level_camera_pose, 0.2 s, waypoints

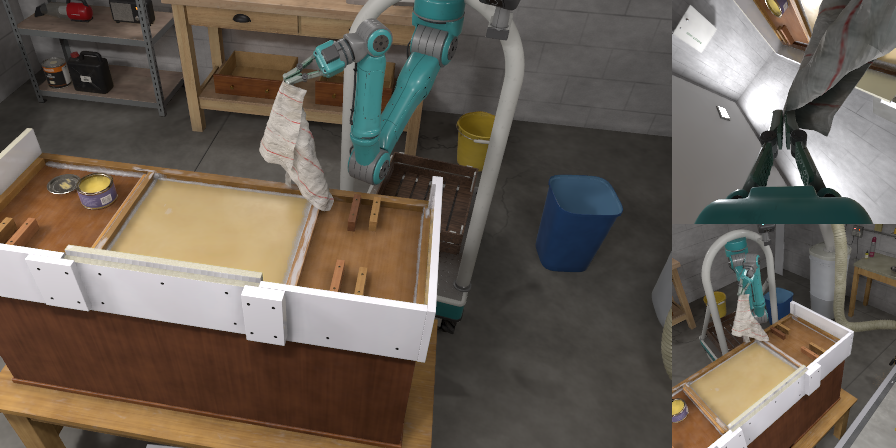R -97 664 1280, -88 31 -36, 47 65 -59, 2. Camera 2016, 2 66 75, 100 -2 0
R476666570412531464547565441002

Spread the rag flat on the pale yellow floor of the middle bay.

R467674568413540470549563440000
